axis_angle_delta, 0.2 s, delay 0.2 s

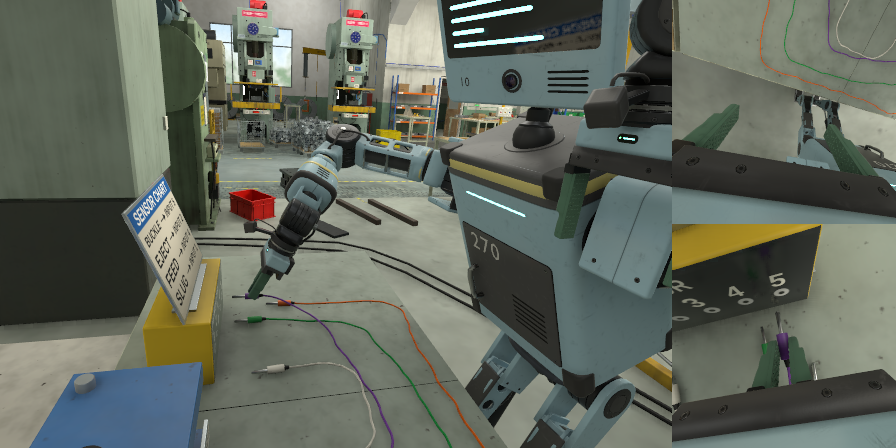R 583 -234 922, 50 -4 -87, -8 -100 0, 13. L 272 335 1241, 0 0 -100, 0 -100 0, 110. Base. Camera 649 602 1374, -28 -91 -32, -96 28 5

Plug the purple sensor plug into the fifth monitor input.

right position: 1.5 -1.1 -0.1; rotation: -0.27 0.05 0.96 0.3; gripper: 0.0
left position: 0.0 0.0 -0.1; rotation: 0.21 0.98 -0.03 0.1
base: 0.0 0.0 0.0
